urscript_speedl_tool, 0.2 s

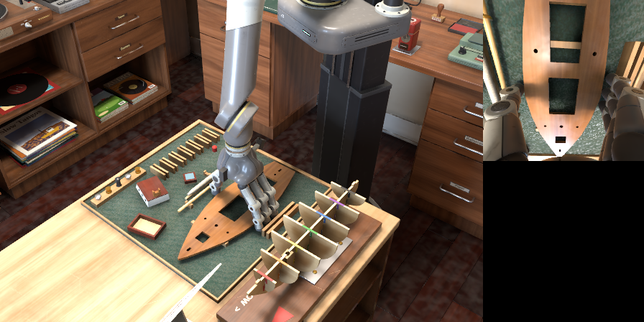R -25 953 964, 1 100 0, 77 -1 -64, 150, tips 0 -87 177, 30 87 179, 0 86 179, -30 86 178. Base. Camera 1806, -2 64 76, 100 2 0

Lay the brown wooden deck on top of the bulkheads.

speedl(in_tool([0.000, 0.000, 0.007, 0.00, 0.00, 0.00]), a=5)
rq_move(6)
set_thumb([0.000, -0.020, -0.008])
set_index([0.000, 0.004, -0.005])
set_middle([0.000, 0.004, -0.005])
set_ring([0.000, 0.009, -0.005])
set_base([0.000, 0.000, 0.00])
